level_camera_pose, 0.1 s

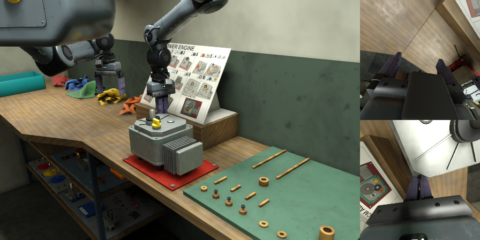R -81 376 1118, 0 100 0, -84 0 -54, 9. L -304 328 1286, 0 100 0, 94 0 -34, 94. Base. Camera 521, -1 34 94, 100 4 0
R480594530500600500416500446009 L424582572500600500594500466094 B500500500

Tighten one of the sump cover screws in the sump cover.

R480594530500600500405500468007
